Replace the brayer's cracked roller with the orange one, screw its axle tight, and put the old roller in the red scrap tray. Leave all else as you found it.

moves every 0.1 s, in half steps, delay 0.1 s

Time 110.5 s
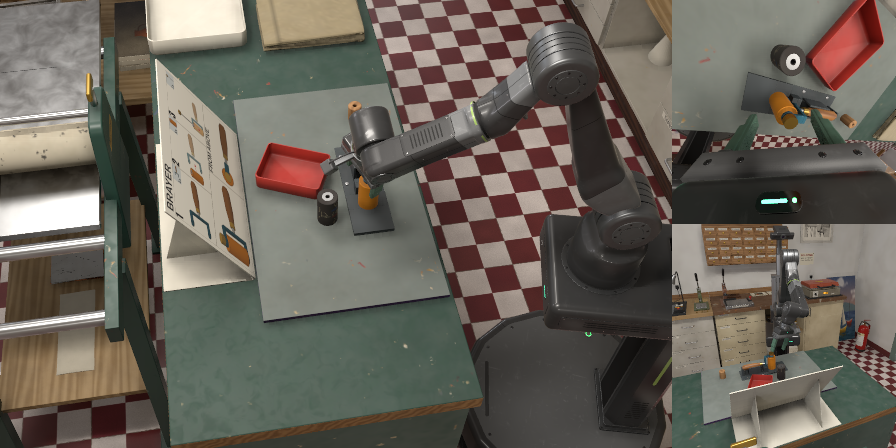C552 R517838539494593536436469570076e593728506

R491504482528444491500
R490502480528444489500
R488502479527446489500
R488504479526446491500
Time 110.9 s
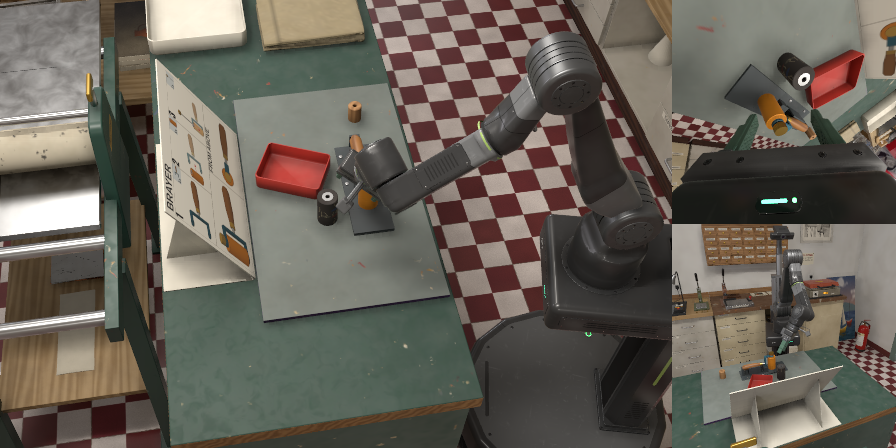C552 R514839534482584551411464529076e593729502

R489504482527444489500
R489506482525444486500
R486510485525444486500
R485512491525446484500
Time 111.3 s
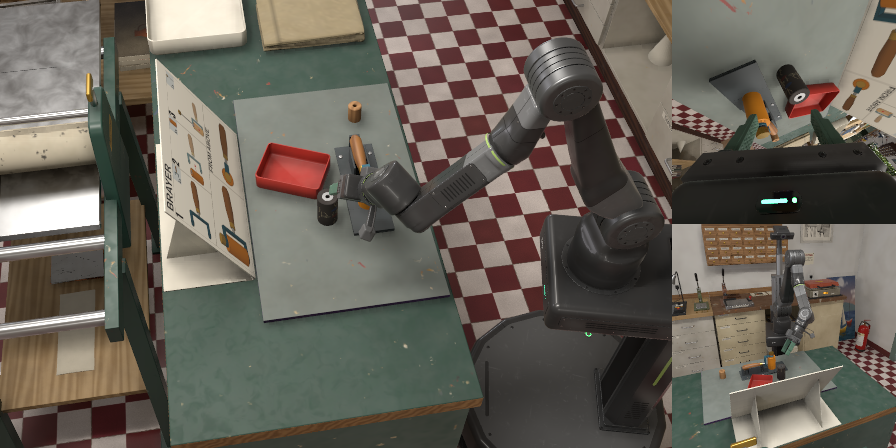C552 R511840530467576556406472482076e592729500

R486516497526446482500
R487520506524446482500
R488518508521452484500
R492514509517464487500
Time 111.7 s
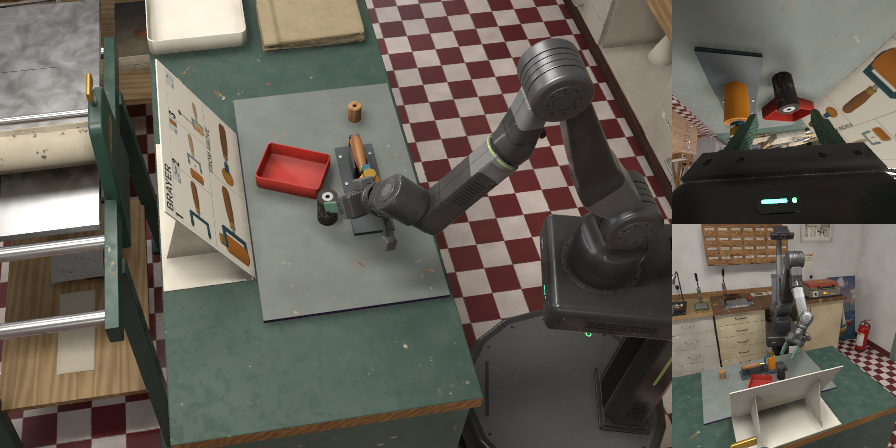C552 R508844530454571554419492442076e589731503

R497510506510478492500
hold
R500498500500498500500
hold
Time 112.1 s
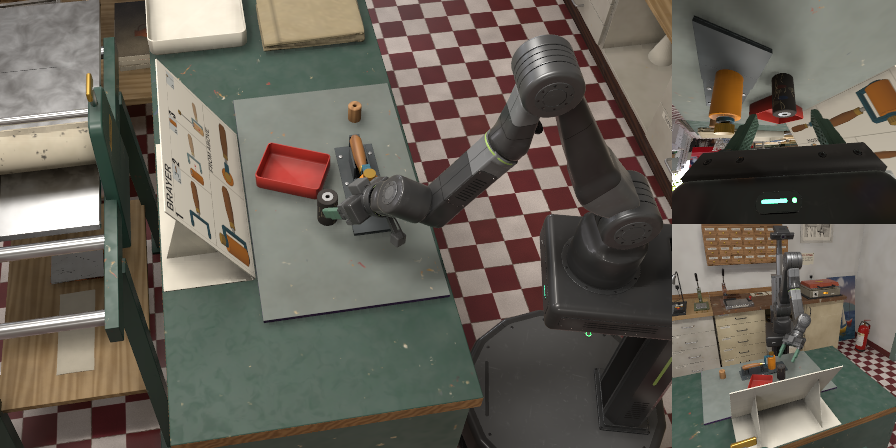C552 R506846531450570551428500430076e588732505

hold
hold
R497506506500500500492
R492514513
R484524521
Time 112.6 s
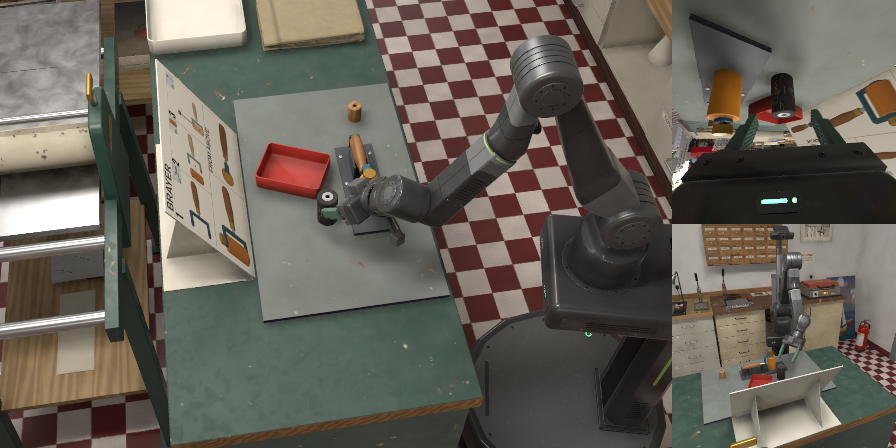C552 R505848532450570551428500430076e586733506

R477534526
R474538530
R474536528
R482526519
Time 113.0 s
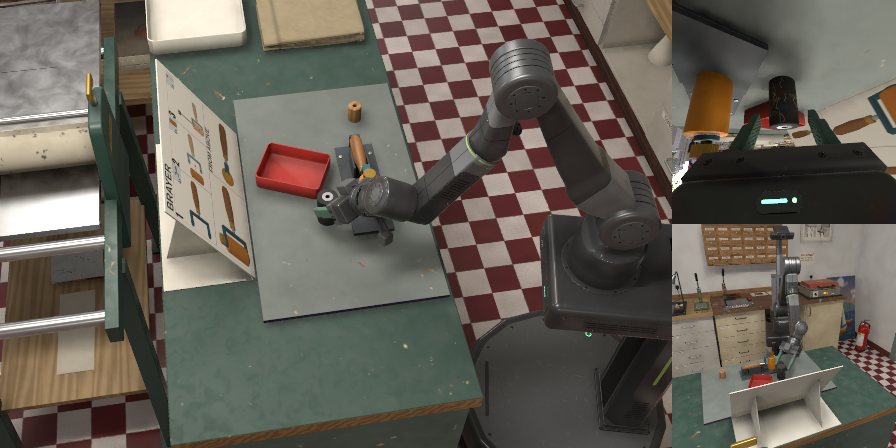C552 R499856538451570551428500430068e578739510

R492514511
R497506506500498502500
R497502504500496502460
R500500502500500500460
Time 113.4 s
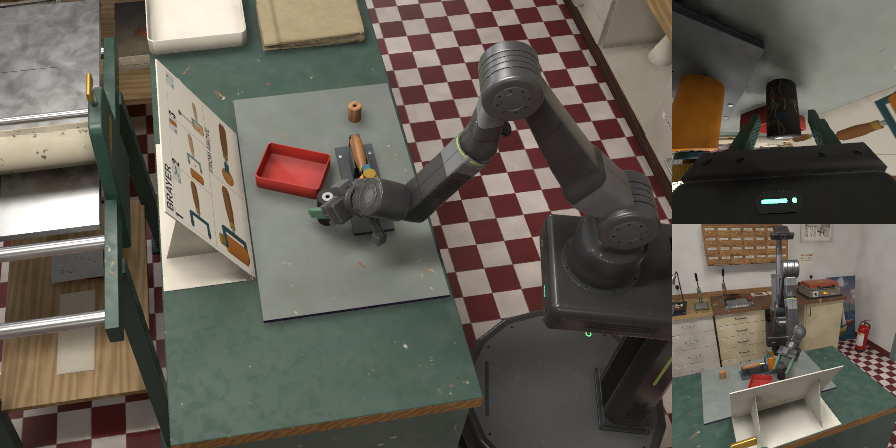C552 R498858540449570551429500429068e576741512

R502498500500502500460
R502498498500502500500
R504498501500502500460
R502500500500500500490
